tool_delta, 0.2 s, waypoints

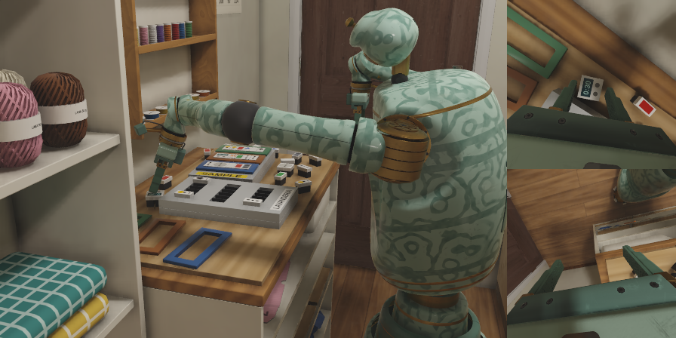R 353 415 1724, 1 100 0, -30 0 -96, 110. L -259 464 1300, -37 93 -3, -7 1 100, 53. Base. Camera 532, 0 31 95, 100 0 0

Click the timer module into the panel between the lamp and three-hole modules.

R501500500 L495500514500500500500 B500500500
